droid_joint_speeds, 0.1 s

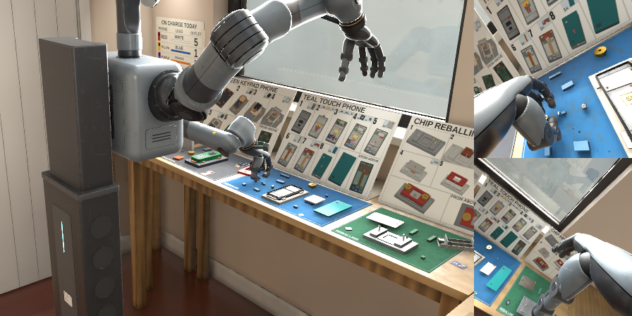R joints 51 132 -31 117 121 -62 18, 467 -422 437, 1 0 -100, 100 0 1, 96, tips 17 -13 122, 29 106 123, 6 107 125, -18 107 121. L joints 50 24 -76 102 16 -94 102, 519 -42 21, 1 -1 -100, -96 -28 -1, 6, tips 17 -31 107, 25 -62 109, 6 -44 75, -13 -41 67. Torso joints 642. Base. Camera -716 -1230 667, 65 69 -32, 73 -68 3

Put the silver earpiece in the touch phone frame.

[0.00, 0.00, -0.01, -0.01, 0.01, 0.01, -0.02, 0.00, 0.000, 0.000, 0.000, 0.000, 0.000, 0.000, 0.000, 0.000, 0.000, 0.000, 0.000, 0.000, 0.01, -0.01, 0.00, -0.01, 0.00, 0.00, 0.00, 0.94, 0.000, 0.000, 0.000, 0.000, 0.000, 0.000, 0.000, 0.000, 0.000, 0.000, 0.000, 0.000, 0.000, 0.000, 0.000, 0.00]
